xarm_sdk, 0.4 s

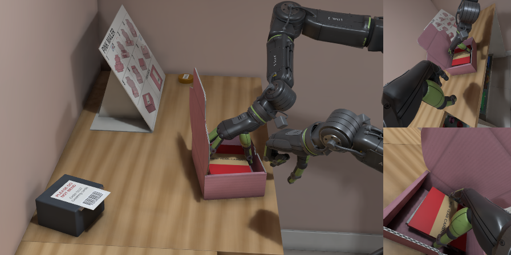R 545 -4 48, 15 1 -99, 99 7 15, 96, tips 13 -18 121, 21 107 124, 4 107 124, -12 106 122, -28 102 104. L 457 242 175, 12 -18 -98, -54 82 -22, 26, tips 15 -18 125, 15 -75 125, 6 -43 74, -10 -40 66, -21 -39 59. Base. Camera 748 1318 872, -7 -87 -48, -100 7 3
right.set_servo_cartesian([544.9, -3.8, 47.8, 171.2, -0.1, 94.0])
right.set_gripper_position(850)
right.move_thumb(13.3, -17.6, 120.9)
right.move_index(21.2, 107.3, 123.6)
right.move_middle(4.4, 106.5, 124.3)
right.move_ring(-12.4, 105.7, 121.9)
right.move_little(-27.8, 101.6, 103.8)
left.set_servo_cartesian([457.4, 242.0, 175.1, -167.5, 0.2, -146.6])
left.set_gripper_position(232)
left.move_thumb(15.0, -18.1, 124.5)
left.move_index(15.2, -75.1, 125.2)
left.move_middle(6.3, -43.5, 73.8)
left.move_ring(-9.8, -39.9, 66.1)
left.move_little(-21.0, -38.7, 59.4)
base.move(0.0, 0.0, 0.0)

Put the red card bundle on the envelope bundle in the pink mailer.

right.set_servo_cartesian([544.2, -4.0, 30.8, 175.8, -0.3, 94.0])
right.set_gripper_position(837)
right.move_thumb(13.3, 3.4, 125.9)
right.move_index(20.1, 94.4, 127.2)
right.move_middle(4.3, 104.4, 124.5)
right.move_ring(-12.7, 99.3, 123.7)
right.move_little(-27.9, 101.8, 103.7)
left.set_servo_cartesian([457.6, 241.6, 175.4, -167.5, 0.2, -146.6])
left.set_gripper_position(234)
left.move_thumb(14.6, -17.7, 124.5)
left.move_index(16.0, -75.3, 125.0)
left.move_middle(6.3, -43.1, 73.4)
left.move_ring(-9.9, -39.9, 66.1)
left.move_little(-20.7, -38.8, 59.4)
base.move(0.0, -0.1, 0.0)
